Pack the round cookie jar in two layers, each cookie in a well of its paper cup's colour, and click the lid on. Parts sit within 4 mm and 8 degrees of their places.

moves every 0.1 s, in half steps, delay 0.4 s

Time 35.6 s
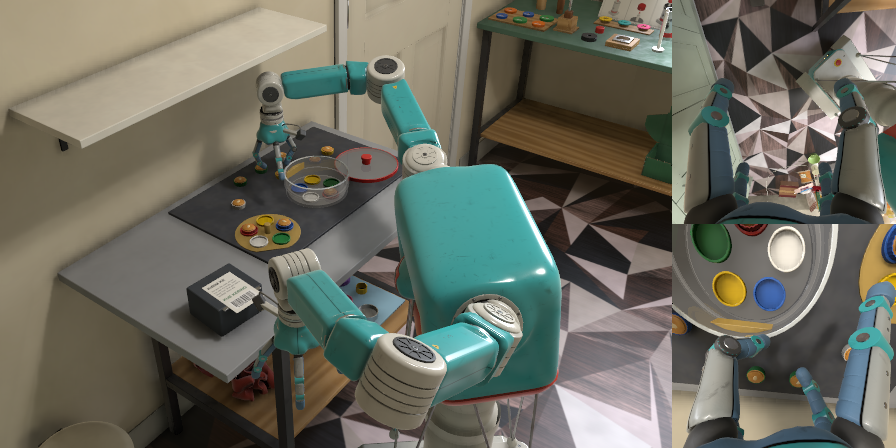C535 R453747676500600499401500486045t500471623i595500610m500529623r404500609e526690678 L484732475499600500494500600126t500573623i573500623m500427623r427500623e521671413

R478510509501514503500
R494500504
R499498502
hold
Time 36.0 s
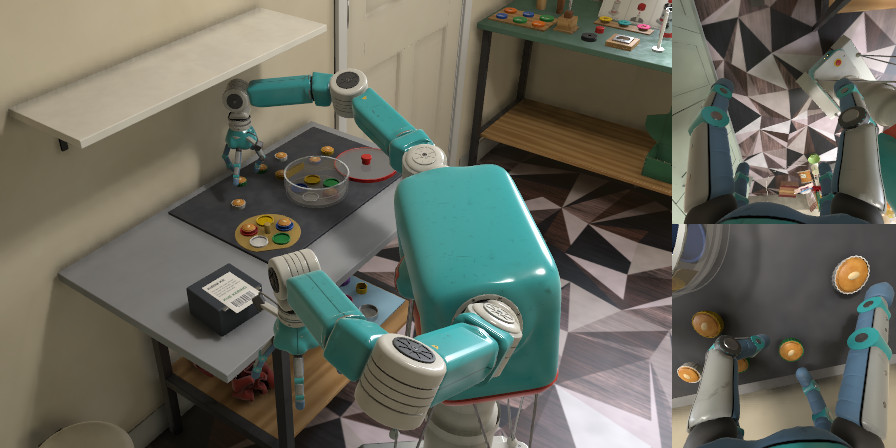C535 R436754680501600499401501516045t500471623i595500610m500529623r404500609e510693671 L484732475500600500494500600126t500573623i573500623m500427623r427500623e521671413

hold
hold
R500506500
R496518500
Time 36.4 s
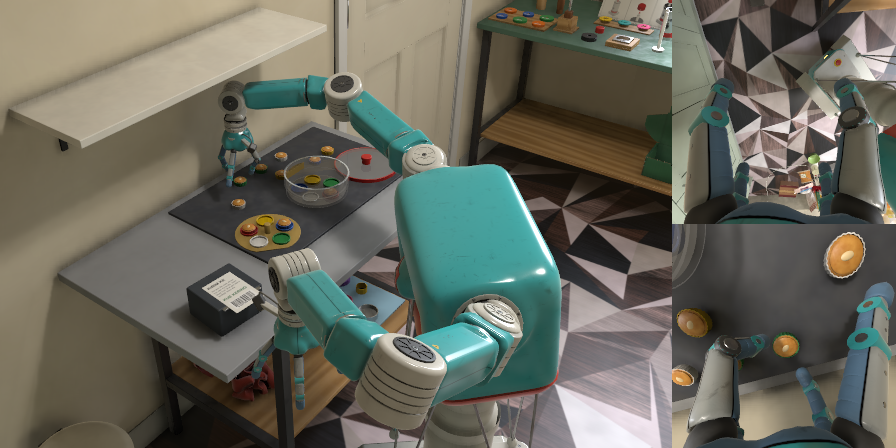C535 R434755681500600499402500520045t500471623i595500610m500529623r404500609e506695669 L484732475500600500494500600126t500573623i573500623m500427623r427500623e520671413

R495528502
R497532501t500504500i501500499m500496500
R500522500t500505500m500495500
R502512501t500505500m500495500
Rt500505500i502500498m500495500
